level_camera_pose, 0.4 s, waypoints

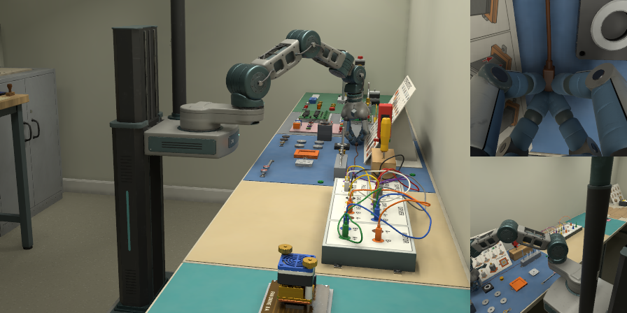R 477 507 2275, 11 99 5, -53 2 85, 6, tips 0 -18 156, 17 0 155, 0 8 155, -7 0 155. Base. Camera 525, 0 24 97, 100 -1 0
R619627819511599505447502585006t500500500i500500500m500500500r500500500 B500500500

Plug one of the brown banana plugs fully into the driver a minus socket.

R618623819511599505447502585000t500516491i476500485m500477483r524500483
